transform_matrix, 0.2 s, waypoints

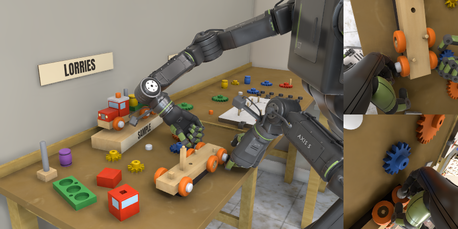R 363 -25 836, -52 70 -49, -52 -72 -46, 12, tips 17 26 106, 19 62 103, 6 44 74, -10 40 66, -22 39 60. L 264 -20 833, 25 -85 -46, -38 -52 77, 14, tips 17 -25 106, 17 -66 106, 6 -43 74, -10 -40 66, -22 -39 59. Base. Camera 386 826 1244, 5 -94 -34, -100 -6 1
right matrix: 0.673 -0.522 -0.524 0.363 -0.011 -0.715 0.699 -0.025 -0.740 -0.464 -0.487 0.836; gripper: 0.012; thumb: 0.017 0.026 0.106; index: 0.019 0.062 0.103; middle: 0.006 0.044 0.074; ring: -0.010 0.040 0.066; little: -0.022 0.039 0.060
left matrix: 0.892 -0.379 0.248 0.264 0.017 -0.519 -0.855 -0.020 0.452 0.767 -0.456 0.833; gripper: 0.014; thumb: 0.017 -0.025 0.106; index: 0.017 -0.066 0.106; middle: 0.006 -0.043 0.074; ring: -0.010 -0.040 0.066; little: -0.022 -0.039 0.059
base: 0.000 0.000 0.000

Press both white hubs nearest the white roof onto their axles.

right matrix: 0.660 -0.532 -0.531 0.363 -0.005 -0.710 0.705 -0.024 -0.751 -0.462 -0.471 0.837; gripper: 0.024; index: 0.013 0.086 0.113; ring: -0.010 0.040 0.065; little: -0.021 0.039 0.060
left matrix: 0.878 -0.409 0.250 0.263 0.009 -0.508 -0.862 -0.017 0.479 0.758 -0.442 0.842; gripper: 0.017; thumb: 0.017 -0.026 0.106; index: 0.016 -0.072 0.112; ring: -0.010 -0.040 0.065; little: -0.021 -0.039 0.059
